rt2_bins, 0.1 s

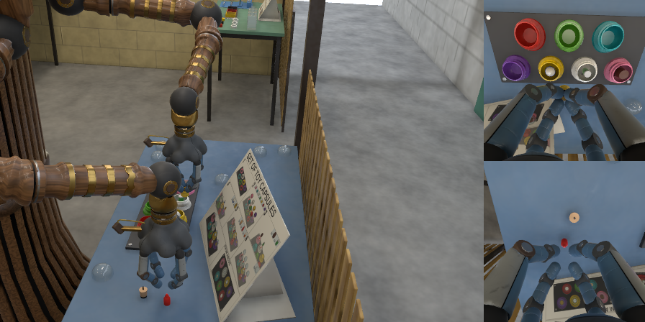R 499 -483 89, 0 0 -100, 71 70 0, 29, tips 0 -24 179, 24 0 179, 0 24 179, -24 0 178. L 500 -103 121, 0 0 -100, -71 71 1, 8, tips 0 13 177, 16 1 178, 0 -15 178, -14 1 178. Base. Camera 668 -1421 950, 0 87 -49, 100 2 5

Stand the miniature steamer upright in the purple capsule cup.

0 128 128 128 128 128 128 217 128 128 128 128 128 128 128 128 128 128 128 128 125 112 127 128 128 128 255 128 128 128 128 128 128 128 128 128 128 128 128 128 128 128
